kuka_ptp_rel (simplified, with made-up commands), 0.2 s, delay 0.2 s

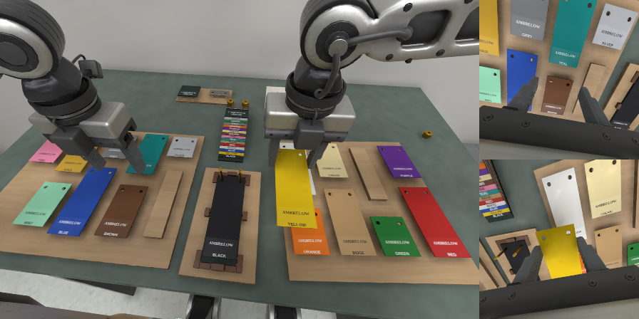R joints 108 27 -102 116 -77 80 -96, 351 -59 87, 1 0 -100, 4 -100 0, 57. L joints 79 70 -72 134 93 -98 64, 314 247 79, 1 -1 -100, 0 -100 1, 66. Torso joints 359. Base. Head 6 52. Camera 115 8 375, 62 7 -78, 11 -99 0

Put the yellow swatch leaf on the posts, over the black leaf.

R: PTP_REL {A1 0.76, A2 -7.74, A3 0.05, A4 -2.24, A5 0.89, A6 -1.66, A7 5.40}
R: GRIP(53.4)
L: PTP_REL {A1 -1.86, A2 4.64, A3 -0.92, A4 -1.33, A5 -1.36, A6 2.80, A7 -5.85}
